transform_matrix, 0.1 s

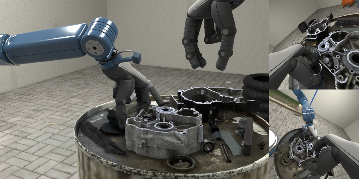R 598 -424 236, -3 -6 -100, 45 89 -7, 45, tips 22 33 176, 33 100 178, 9 100 178, -14 57 94, -30 55 85. L 650 -187 28, -7 0 -100, -99 12 7, 57, tips 21 -27 177, 33 -106 178, 9 -104 177, -14 -58 89, -31 -56 81. Camera -121 -595 366, 86 44 -27, 46 -89 0
right matrix: -0.893 0.448 -0.030 0.598 0.449 0.891 -0.065 -0.424 -0.002 -0.071 -0.997 0.236; gripper: 0.045; thumb: 0.022 0.033 0.176; index: 0.033 0.100 0.178; middle: 0.009 0.100 0.178; ring: -0.014 0.057 0.094; little: -0.030 0.055 0.085
left matrix: -0.118 -0.990 -0.074 0.650 -0.993 0.119 -0.001 -0.187 0.009 0.073 -0.997 0.028; gripper: 0.057; thumb: 0.021 -0.027 0.177; index: 0.033 -0.106 0.178; middle: 0.009 -0.104 0.177; ring: -0.014 -0.058 0.089; little: -0.031 -0.056 0.081

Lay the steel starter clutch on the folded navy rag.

right matrix: -0.893 0.448 -0.030 0.598 0.449 0.891 -0.064 -0.424 -0.002 -0.071 -0.997 0.236; index: 0.034 0.100 0.178; ring: -0.014 0.057 0.093
left matrix: -0.118 -0.990 -0.075 0.651 -0.993 0.119 0.000 -0.187 0.009 0.074 -0.997 0.027; gripper: 0.067; thumb: 0.021 -0.023 0.177; index: 0.033 -0.109 0.178; middle: 0.009 -0.113 0.178; ring: -0.014 -0.058 0.092; little: -0.031 -0.056 0.083
